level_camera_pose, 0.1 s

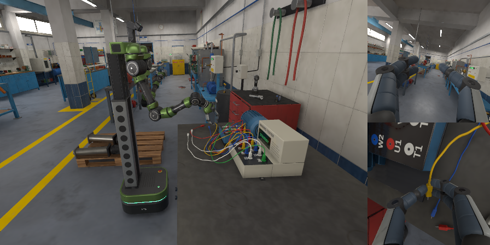R 216 506 1329, 37 92 -14, -87 29 -40, 6, tips 0 -11 144, 12 12 146, -12 12 147. L -294 202 2399, -24 -42 88, 97 -11 21, 40, tips 0 29 146, 12 -28 147, -12 -28 146. Base. Camera 1531, -1 35 94, 100 3 0
R554626582537592486413529460006t500500500i500500500m500500500 L427551850476458588597489521040t500500500i500500500m500500500 B500500500

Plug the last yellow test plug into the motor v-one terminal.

R557615579562573471432532434000t500520490i500484493m500483492
